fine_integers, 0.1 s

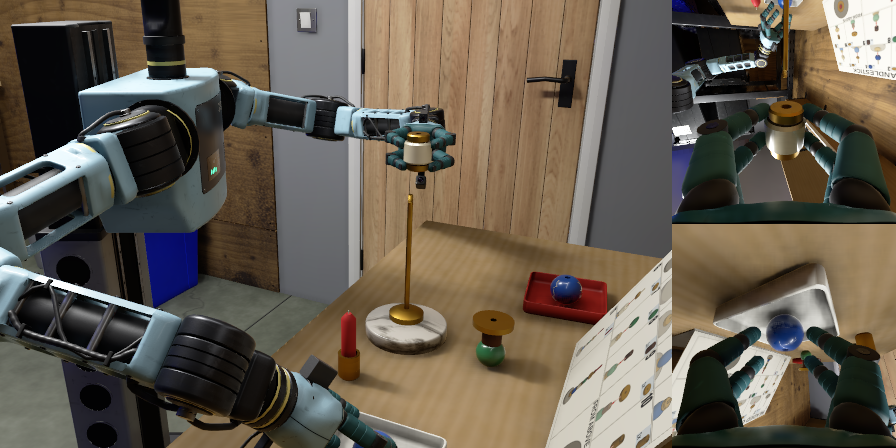R 353 -498 57, 58 41 -70, -57 82 0, 46, tips 19 -31 131, 19 31 131, -19 31 131, -19 -31 131. L 458 -82 267, -21 -98 0, 98 -21 0, 30, tips 19 25 130, 19 -21 130, -19 -26 130, -19 27 130. Base. Camera 339 -1013 495, -1 94 -35, 100 1 -1
35347,-49753,5714,-7094,22642,2987,4636,1901,-3145,13053,1857,3111,13065,-1857,3146,13088,-1857,-3145,13101,45845,-8170,26746,13642,11011,-13658,2959,1857,2475,12951,1857,-2104,12963,-1857,-2583,12999,-1857,2723,13046,0,0,0

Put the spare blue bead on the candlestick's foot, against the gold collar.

36854,-48666,3575,-7087,22653,2957,4812,1903,-3215,13099,1857,3270,13100,-1857,3266,13124,-1857,-3266,13137,45831,-8152,26782,13639,11002,-13663,1494,1856,1632,12754,1857,-602,12467,-1857,-477,12296,-1857,416,12334,3,4,0
